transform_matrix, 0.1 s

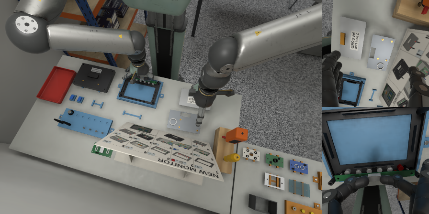R 252 -41 50, -2 -4 -100, 0 -100 4, 18, tips 0 -20 129, 23 94 137, 0 15 130, -23 94 137. L 384 260 186, -1 1 -100, 98 19 -1, 126, tips 0 76 145, 23 -74 147, 0 -74 147, -23 -74 147. Base. Camera 642 184 789, -33 -11 -94, -26 97 -2
right matrix: 1.000 0.003 -0.019 0.252 0.002 -0.999 -0.039 -0.041 -0.019 0.039 -0.999 0.050; gripper: 0.018; thumb: 0.000 -0.020 0.129; index: 0.023 0.094 0.137; middle: 0.000 0.015 0.130; ring: -0.023 0.094 0.137
left matrix: -0.188 0.982 -0.010 0.384 0.982 0.188 0.008 0.260 0.009 -0.009 -1.000 0.186; gripper: 0.126; thumb: 0.000 0.076 0.145; index: 0.023 -0.074 0.147; middle: 0.000 -0.074 0.147; ring: -0.023 -0.074 0.147
base: 0.000 0.000 0.000

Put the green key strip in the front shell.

right matrix: 1.000 0.003 -0.016 0.252 0.002 -0.999 -0.036 -0.041 -0.016 0.036 -0.999 0.046; gripper: 0.003; thumb: 0.000 -0.017 0.128; index: 0.023 0.096 0.135; middle: 0.000 0.011 0.128
left matrix: -0.188 0.982 -0.009 0.384 0.982 0.188 0.008 0.261 0.009 -0.008 -1.000 0.186
